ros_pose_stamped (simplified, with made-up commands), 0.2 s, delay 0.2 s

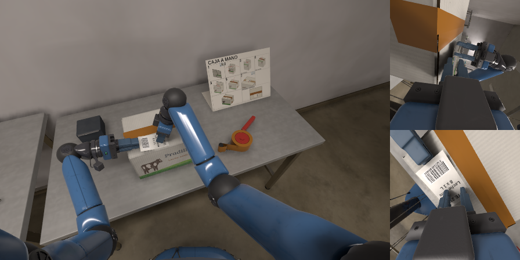R 552 141 209, 3 34 -94, 100 -9 0, 26. L 513 236 216, 34 -92 -21, 7 -20 98, 14. Base. Head 0 52. Camera 105 0 816, 62 0 -78, 0 -100 0
right_pose: {position: {x: 0.5518, y: 0.1410, z: 0.2091}, orientation: {x: -0.727, y: -0.664, z: -0.129, w: 0.117}}
right_gripper: {position: 0.0264}
left_pose: {position: {x: 0.5133, y: 0.2363, z: 0.2163}, orientation: {x: 0.766, y: 0.135, z: 0.111, w: 0.619}}
left_gripper: {position: 0.0143}
base: {forward: 0.0000, left: 0.0000, turn_left: 0.000}
head: {pan: 0.001, tilt: 0.900}

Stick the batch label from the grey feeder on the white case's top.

right_pose: {position: {x: 0.5454, y: 0.1599, z: 0.2048}, orientation: {x: -0.728, y: -0.664, z: -0.128, w: 0.116}}
left_pose: {position: {x: 0.4960, y: 0.2858, z: 0.2295}, orientation: {x: 0.763, y: 0.140, z: 0.118, w: 0.620}}
base: {forward: 0.0000, left: -0.0002, turn_left: -0.001}
